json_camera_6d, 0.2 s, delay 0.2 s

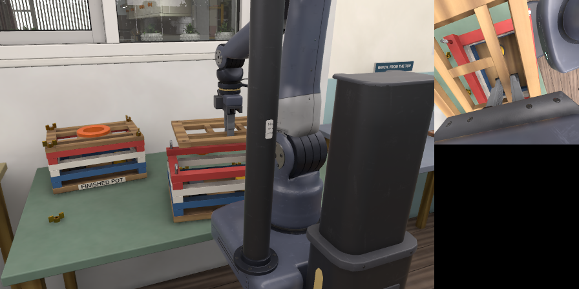R 37 -37 1007, 0 94 34, 22 33 -92, 19. Base. Camera 549, 0 -94 -34
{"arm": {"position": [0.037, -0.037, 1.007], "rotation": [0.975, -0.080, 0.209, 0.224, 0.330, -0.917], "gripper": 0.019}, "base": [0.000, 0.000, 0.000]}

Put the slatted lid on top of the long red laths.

{"arm": {"position": [0.017, 0.001, 0.981], "rotation": [0.980, -0.071, 0.185, 0.198, 0.336, -0.921], "gripper": 0.000}, "base": [0.000, 0.000, 0.000]}
